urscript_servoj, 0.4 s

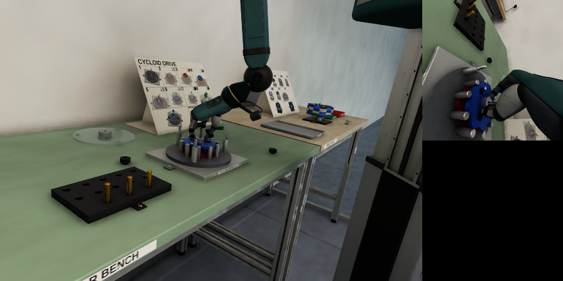R joints 20 83 109 -58 -37, 474 -161 72, 10 -42 -90, 99 14 4, 13, tips 16 26 125, 16 63 126, 7 45 62. Torso joints 980. Base. Camera 559 652 297, -14 -95 -27, -99 11 12
servoj([0.3530, 1.4525, 1.9034, -1.0113, -0.6404])
rq_move(222)
set_thumb([0.016, 0.026, 0.125])
set_index([0.016, 0.063, 0.126])
set_middle([0.007, 0.045, 0.062])
set_torso([0.980])
set_base([0.000, 0.000, 0.0000])

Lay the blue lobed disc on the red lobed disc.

servoj([0.3522, 1.4677, 1.8886, -1.0121, -0.6401])
rq_move(255)
set_thumb([0.016, 0.039, 0.122])
set_index([0.017, 0.051, 0.122])
set_base([0.000, 0.000, 0.0002])
